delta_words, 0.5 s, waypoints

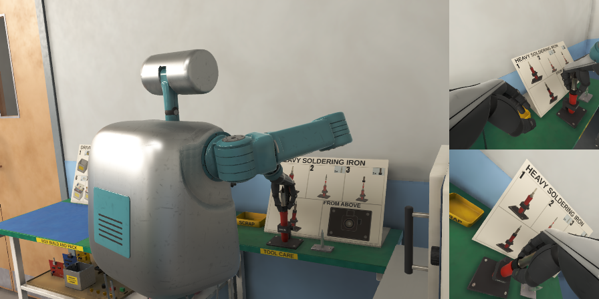R 174 451 1418, 1 100 -1, 74 0 68, 20, tips 15 27 124, 21 63 125, 4 61 124. L -9 386 1521, 39 86 -31, -72 8 -69, 21, tips 15 -29 124, 21 -65 126, 4 -65 125. Base. Camera 586, -1 17 99, 100 7 0

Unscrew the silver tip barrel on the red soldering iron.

R left 2 ccw 53 tipleft 1 close 15t503515496i500491497m500498499 L away 1 tipaway 0t500501500i500500500m500500500 B500500500
